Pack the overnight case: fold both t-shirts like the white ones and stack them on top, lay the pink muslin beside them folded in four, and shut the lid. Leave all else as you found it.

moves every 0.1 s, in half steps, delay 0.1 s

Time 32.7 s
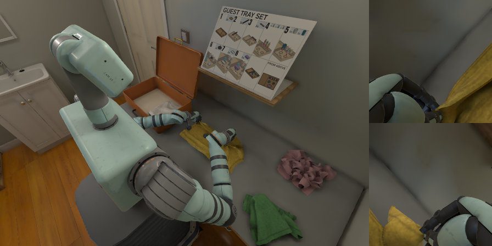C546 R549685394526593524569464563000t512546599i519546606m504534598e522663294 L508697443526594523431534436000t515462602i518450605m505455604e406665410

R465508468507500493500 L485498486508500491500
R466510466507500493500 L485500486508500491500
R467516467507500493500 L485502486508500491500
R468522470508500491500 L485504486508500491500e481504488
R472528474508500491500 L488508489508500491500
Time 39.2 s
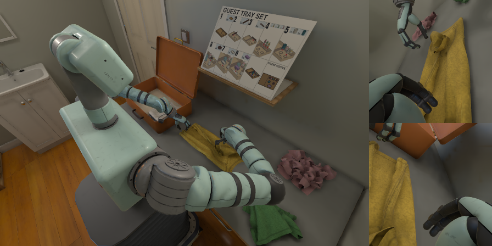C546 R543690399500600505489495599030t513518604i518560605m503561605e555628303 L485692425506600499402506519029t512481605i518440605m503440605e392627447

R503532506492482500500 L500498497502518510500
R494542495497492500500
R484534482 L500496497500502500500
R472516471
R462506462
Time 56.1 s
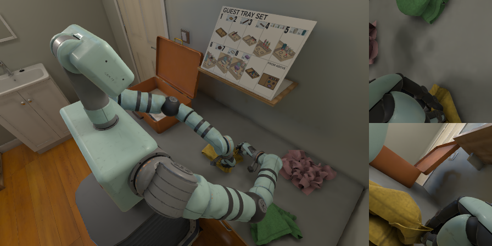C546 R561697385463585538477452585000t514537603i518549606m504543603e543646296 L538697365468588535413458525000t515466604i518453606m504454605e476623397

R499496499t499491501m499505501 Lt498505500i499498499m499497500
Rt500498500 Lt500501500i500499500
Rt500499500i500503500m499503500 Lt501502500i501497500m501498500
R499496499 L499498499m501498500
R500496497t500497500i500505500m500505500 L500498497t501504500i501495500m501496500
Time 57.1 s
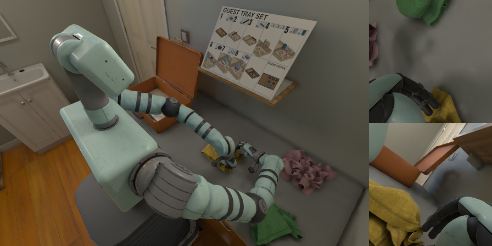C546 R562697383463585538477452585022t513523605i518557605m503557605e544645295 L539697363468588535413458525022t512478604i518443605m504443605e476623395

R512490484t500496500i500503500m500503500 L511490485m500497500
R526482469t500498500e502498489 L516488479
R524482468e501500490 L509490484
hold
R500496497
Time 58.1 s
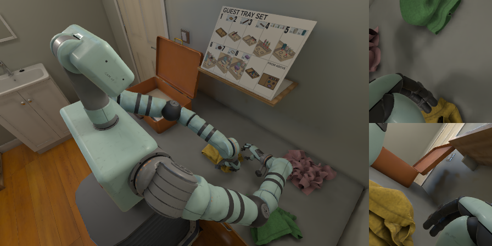C546 R568695378463585538477452585030t513518605i518561605m503561605e544645293 L542696360468588535413458525029t512481604i518439605m504439605e477622388

hold
hold
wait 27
R499486499496500496500 L496484502497496494500
R499474499493502490500 L494472503492492488500
R497466497488502486500 L490462505489488482500
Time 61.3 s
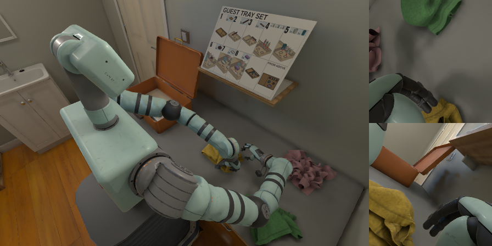C546 R568694377465586537477453585030t513518605i518561605m503561605e545644292 L542695360469589534412460524029t512481604i518439605m504439605e477622390

R497462497484500485500 L486458506488486481500
R497464497484500485500 L479460511485484481500
R496472499484500485500 L468464517485484481500
R496478502484500485500 L452470529486484482500
R494480500485500486500 L435472541485484484500e454496588
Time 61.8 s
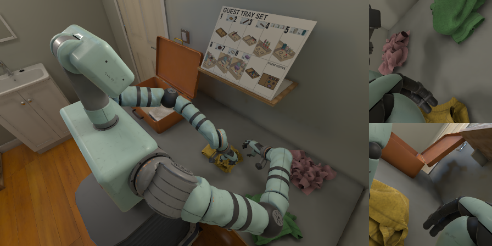C546 R568686376477594525472469591030t513518605i518561605m503561605e550637285 L538685362482597519403479516029t512481604i518439605m504439605e473619409

R494480500485500486500 L427476547485484484500
R494480500485500486500 L423482549487482485500
R493482499488500489500 L427484544491480489500
R493484499490500491500 L432488541494476495500
R492482500490500491500 L435490541497474497500
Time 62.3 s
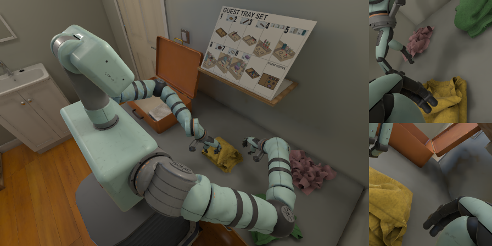C546 R568682376490599511469487594030t513518605i518561605m503561605e555629284 L519679375496600504400496498029t512481604i518439605m504439605e454621434

R490482502491500492500 L435492541497474497500
R489484506491500492500 L434494540497474497500
R486484506490500491500 L435494538497474497500e446506529
R487486505493500493500 L446496532497480497500e456502522
R493490502496500496500 L463500523499486499500e469502513
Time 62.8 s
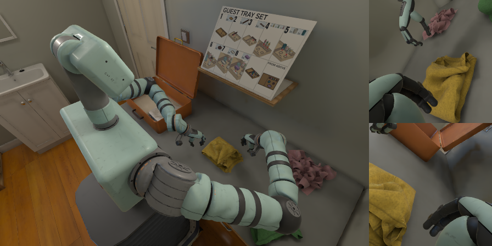C546 R566678377498600503469497595030t513518605i518561605m503561605e557625285 L503677384500600500403500476029t512481604i518439605m504439605e441623442

R496494502 L482500511500492500500
hold
L499498499
hold
Rt500498500i500501500m500501500
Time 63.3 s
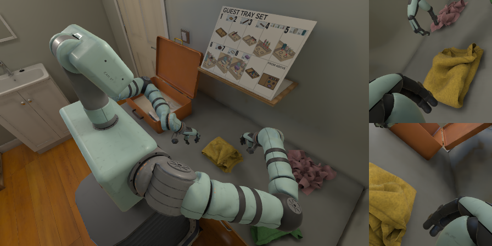C546 R565678377500600501469499595030t513518605i518561605m503561605e557624286 L499678387500600499405500469029t512481604i518439605m504439605e437624444

R489496503499506499500 L493496505500498500500
R478498507499514499500t500498500i500502500m500502500e504492501 L489496512500494500500
R468500511500520500500t500497500i499503500m500503500 L485498519500490500500
R461500516500526500500 L484498523501488499500
R460502517500528500500t500495500i500505500m500505500 L484496526503488500500
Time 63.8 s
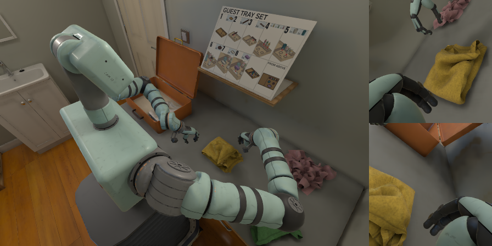C546 R562678379500600500478500597034t512516605i518563605m503563605e557623286 L497678390500600499406500465029t512481604i518439605m504439605e435624445

R461502516500528500500t500498500i500502500m500502500 L484498526500488500500
R460504514500528500500t500494500i500505500m500505500 L485498525500488500500
R461506513500528500500t500498500i500502500m500502500 L485496525500488500500
R462508514500528500500t500494500i500506500m500506500 L485496525500488500500
R464508516500530500500t501498500i500502500m500502500 L485498525501488501500
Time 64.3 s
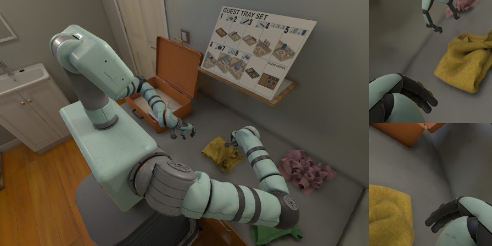C546 R550680384500600500507500600045t512510605i518568605m503568605e555628288 L493677398500600500411500454029t512481604i518439605m504439605e428623447

R465508514500530500500t501493500i500506500m500506500 L487498523501490501500
R464508513500528500500t500498500i500502500m500502500 L488498525500488500500t500502500i500499500m500499500e485490508
R464510513500528500500t500494500i500506500m500505500 L488498527500488500500e485488508
R462512514500530500500t500497500i500503500m500503500 L487500529500488500500t500503500i500498500m500498500e482492508
R462514514500530500500t500495500i500504500m500505500 L487504532500488500500
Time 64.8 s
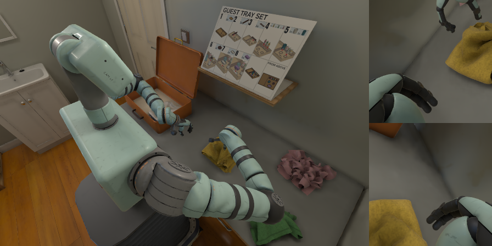C546 R542683387500600499531501595056t513505605i518574605m503574605e551635293 L490677404500600500416500445031t512483604i518439605m504439605e424621449

R460516514501530499500i500503500 L489504530500488500500t500503500i500497500m500497500
R462518514501532499500t500497500i500503500m500503500 L490504529501488499500
R468520511500530500500t500497500i500503500m500503500 L493504526503488500500t500502500i500498500m500498500
R476528505500528500500 L494504519501488501500i500498500
R487534502500524500500 L496502510500490500500i500499500m500499500
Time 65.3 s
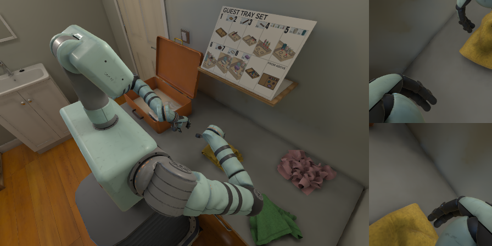C546 R532689392500600500560500580068t513499605i518580606m503580605e540649302 L487680413500600500424500435038t512486604i518435605m503435605e418621450

R500544494500514500500 L497498503500492500500
R509546487 L500498500500494500500
R523530472 L504500496500490500500
R535510459e520484461 L508500494500484500500
R544500449e526476451 L511502494501480499500
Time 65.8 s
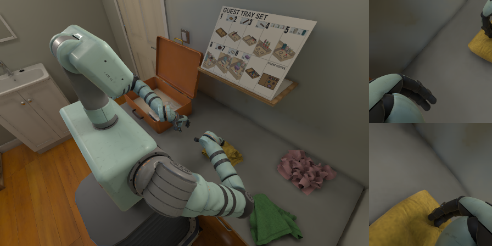C546 R533699389500600500567500574070t513498605i518580606m503581605e538651299 L487680414500600500429500429039t512486604i518435605m503434605e419622450

R549498444e526474445 L514504491501478499500
R550500445e522476447 L512504490500478500500
R547500448e519474450 L512502490500480500500
R544500449e518474454 L515502489500480500500
R543496453e516470455 L518502486500480500500
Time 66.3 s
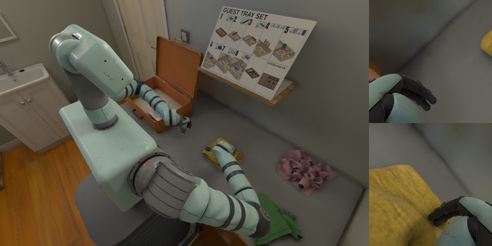C546 R546700375500600500567500575070t513498605i518580606m503581605e544645285 L491682412500600500445500417039t512486604i518435605m503434605e426627446

R541484459500492500500 L521502484503478500500
R537472466499482499500t500499500 L522502482503474500500
R529462478500474500500t500501500 L522506482500474500500
R524454489500472500500t500502500i500498500m500498500 L521504484499476499500t501502500i500499500m500499500e531524469
R516458501500470500500t500504500 L519502485501482499500e512546460
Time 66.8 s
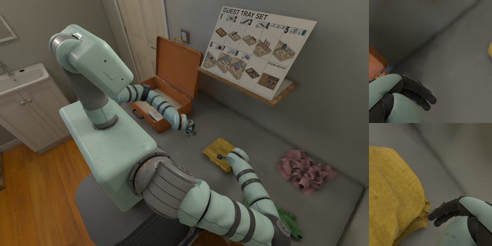C546 R558694365500600500555500584070t513498605i518580606m503581605e552630273 L498684408499600500467500406039t512486604i518435605m503434605e438634437

R509466508500470500500t500514501i500491501m500494500 L515502487501488499500i500498500m500498500e495564452
R506470511500470500500t500501500i500500499m500499500 L511502488500492500500m500499500e489562450
R503472511500468500500t500510500i500493500m500496500 L511504488500492500500t500502500i500498500m500498500e492552449
R505474513500468500500t500496499i500501499m500499500 L511502488501492499500m500499500e498542452
R505478513500470500500t500504500i500496500m500496500 L508502488501492499500t500502500m500499500e500536456
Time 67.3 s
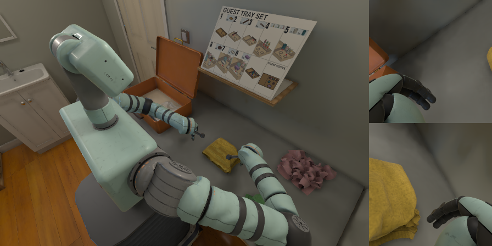C546 R561687366500600500531500595058t513506605i518575605m503577605e556621274 L502685405499600500477500403043t513488604i518433605m503433605e437647425

R504478517500470500500t500497499i500501500m500499500 L508502488501492499500m500499500e501532457
R500478521500470500500t500500499i500499500m500498500 L508500491501492499500t500501500i500499500m500498500e501526460
R498482523500470500500t500502500i500497500 L507500493501492499500t500501500e503520464
R495486526500470500500t500501500i500498500m500497500 L504500493501492499500t500502500i500498500e503518464
R491488530500470500500t500505500i500497500m500498500 L504498493499494499500m500499500e498522455
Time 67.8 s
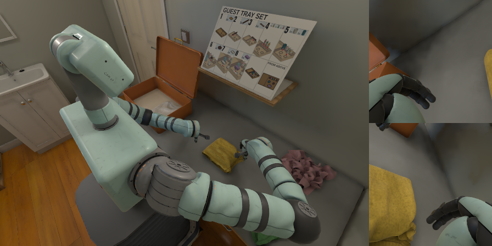C546 R562682371500600500502500600054t513507604i518572605m503573605e559614279 L505686402500600500484500401046t513490604i518431605m503431605e437656414

R490488532500470500500t500501500i500499500m500498500 L501498496500494500500e495524449
R490492526500476500500 L497498497501494499500e497518462
R491496519500484500500t500498500 L497498497501494499500
R495496512500492500500
R496496504t500499500
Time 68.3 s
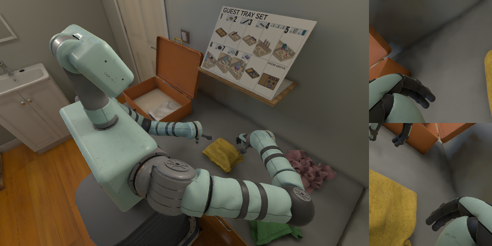C546 R560680379500600500478500598050t513509605i518570605m503571605e560615288 L506686401500600500491500400049t513492604i518430605m503430605e436661402

hold
hold
R484498518499496499500m500499500 L504496496i500499500
R469498537499490499500m501500500 L512498490t500501500m500499500
R458502554500486500500t500506500i500496500m500498500 L518500486e519496485
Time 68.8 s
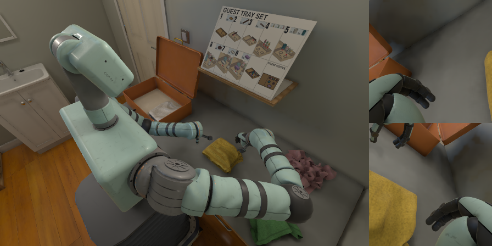C546 R559680381500600500477500597050t513508605i518570605m503571605e560615290 L507686400500600501491500400049t513492604i518430605m503430605e437661402

R450506566501484499500t500502500i500498500m500498500 L521502484t500501500i500499500m500499500e520496478
R449508564501482499500t500509500i500495500m500497500 L522506482t500501500m500499500e520494481
R453510557500482500500t500501500i500499500 L521508484t500501500i500499500m500499500e521492486
R458516551500482500500t500499500 L518510484e521490498
R462518547501482499500t500498500m500498500 L515512484t500501500i500499500m500499500e520486508
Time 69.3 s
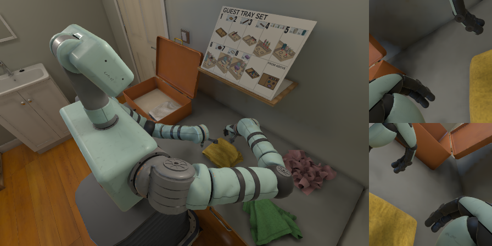C546 R546683398500600499460501592041t513514605i518566605m504568605e556621309 L514689396500600501491501400052t513493604i518428605m503428605e443659397

R468520541501482499500 L514514488t500501500
R473522532500482500500m500499500 L509516490i500499500m500499500
R478526524500482500500t500505500i500497500m500499500 L508516491t500501500
R485530516501486499500t500501500i500499500 L505520491
R489540512501492499500 L504528493
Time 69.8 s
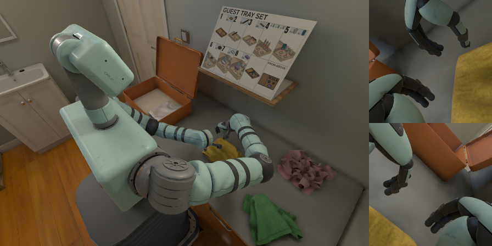C546 R540690407500600499446501584041t513513605i518566605m504566605e551626319 L517693393500600501491501400053t513494604i518428605m503427605e446657398

R492550509 L501534496
R495546506 L500530497
R497532503 L499520499
R499514499 L499510499e506492511
R497502497 Le506494511
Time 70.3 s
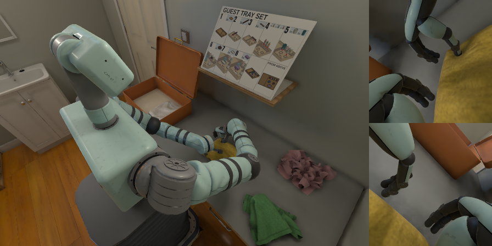C546 R538702410500600500443500582040t513513605i518566605m504566605e544633324 L518702392500600501491501400054t513494604i518427605m503427605e448656399

hold
hold
hold
Lt500501500
hold
L499498499
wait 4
Rt500499499 Lt501500500
hold
R497500500 L499498499
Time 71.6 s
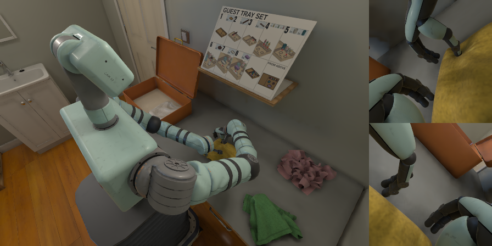C546 R538702409501600500443500582040t513513604i518566605m504566605e544633324 L518702391500600500491500400054t513494604i518427605m503427605e449655400

R497504500 L499502499
R499506499 L497504500
R499506499t500500501 L497500500
Lt500501500
hold
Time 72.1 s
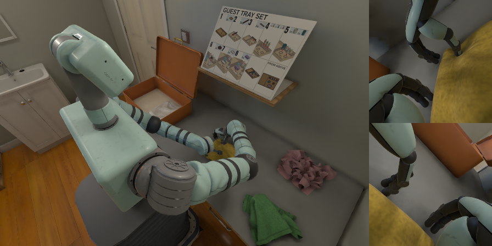C546 R538704410501600500443500582041t512512604i518566605m504566605e543634325 L518703391500600500491500400054t513494604i518427605m503427605e449655400

Rt500501501 L499500499
hold
Ri500499500 L499500499t500499500i499502500
R501502496t501511498i500493499m500496499 L498500496t500483499i499511500m500506500
Rt500502500i500498500m500498500 L497500494t502468494i499521497m500511498
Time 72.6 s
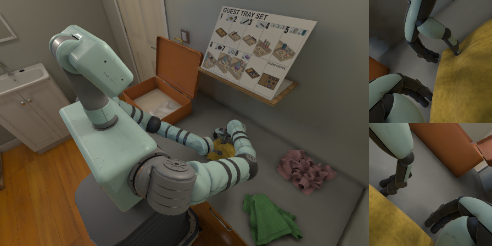C546 R538704410501600500443501582040t512513605i518565605m504566605e543634325 L518704391500600500491500400053t513494604i518428605m503427605e449655400

R501502496t500504500i500496500m500495500 L497500494t504458486i499528493m500516496
R501502496t500504500i500496500m500496500 L498498493t504465485i500525492m500517496
R501502496m500495500 L498500493t502480491m500514497
R500502494t500504500i500496500m500495500 L497500494t502484493i500518494m501510499
Rt500504500i500496500m500495500 L497500494t501487495i499516495m501506500
